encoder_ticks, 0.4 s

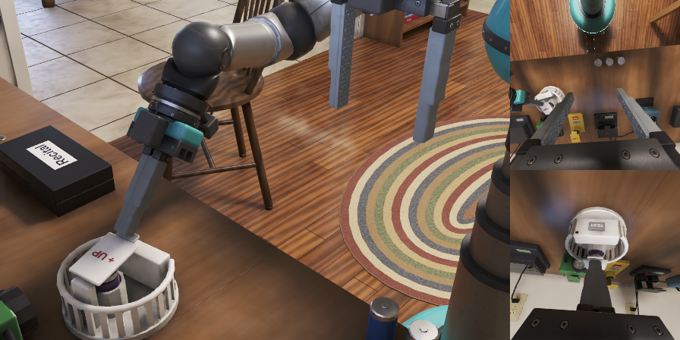R joints 28 44 -22 98 40 -68 16, 542 -276 108, 64 8 -77, -12 99 0, 0. L joints 110 13 -91 78 108 -97 66, 425 -17 313, 0 0 -100, 0 100 0, 80. Torso joints 220. Camera 854 251 564, -60 -59 -54, -70 71 0
2369,2545,1794,3159,2506,1270,2226,0,3294,2191,1013,2935,3278,943,2802,80,220

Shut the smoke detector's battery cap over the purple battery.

2347,2539,1790,3141,2495,1304,2219,0,3294,2189,1012,2929,3277,943,2800,80,220
